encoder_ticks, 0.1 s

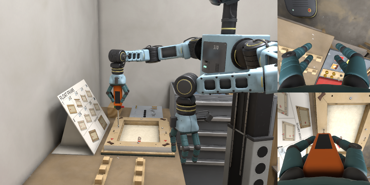R joints 74 49 -75 94 -101 94 61, 506 -238 175, -1 -2 -100, -96 29 0, 35, tips 19 -25 129, 19 26 130, -19 22 130, -19 -22 129. L joints 66 81 -79 119 -99 81 129, 391 337 137, 0 0 -100, 0 100 0, 59, tips 18 38 131, 19 -38 131, -19 -38 131, -19 38 131. Torso joints 804. Base. Camera 716 1031 503, -24 -95 -22, -97 24 1
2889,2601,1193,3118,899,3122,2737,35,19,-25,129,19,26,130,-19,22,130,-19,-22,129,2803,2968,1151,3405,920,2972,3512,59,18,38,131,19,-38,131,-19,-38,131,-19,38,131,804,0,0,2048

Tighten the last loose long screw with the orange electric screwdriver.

2878,2599,1187,3110,892,3107,2732,20,18,8,114,19,-17,106,-19,-23,99,-19,16,107,2804,2964,1151,3400,920,2974,3512,60,18,38,131,19,-38,131,-19,-38,131,-19,38,131,804,0,0,2048
